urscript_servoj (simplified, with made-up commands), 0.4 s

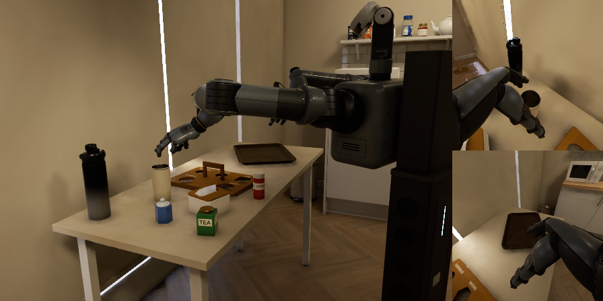R joints 75 61 -58 113 -134 93 -49, 597 -106 1003, 48 31 -82, 55 -84 0, 96, tips 17 -13 122, 29 106 123, 6 107 125, -18 107 121. L joints 71 84 -72 99 -133 77 -39, 645 391 951, 62 -3 -78, -4 -100 1, 96, tips 17 13 122, 29 -106 123, 6 -107 125, -13 -40 67. Torso joints 579. Base. Camera -547 1080 1269, 76 -60 -24, -63 -78 -3
right: servoj([1.3003, 1.0694, -1.0046, 1.9666, -2.3432, 1.6204, -0.8600])
right: rq_move(0)
right: set_thumb([0.017, -0.013, 0.122])
right: set_index([0.029, 0.106, 0.123])
right: set_middle([0.006, 0.107, 0.125])
right: set_ring([-0.018, 0.107, 0.121])
left: servoj([1.2476, 1.4650, -1.2494, 1.7353, -2.3287, 1.3464, -0.6779])
left: rq_move(0)
left: set_thumb([0.017, 0.013, 0.122])
left: set_index([0.029, -0.106, 0.123])
left: set_middle([0.006, -0.107, 0.125])
left: set_ring([-0.013, -0.040, 0.067])
set_torso([0.579])
set_base([0.000, 0.000, 0.0000])

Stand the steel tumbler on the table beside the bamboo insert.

right: set_index([0.029, 0.106, 0.124])
left: servoj([1.2166, 1.4610, -1.2614, 1.6258, -2.3137, 1.2936, -0.7460])
left: set_index([0.029, -0.106, 0.124])
set_base([0.000, 0.000, -0.0002])
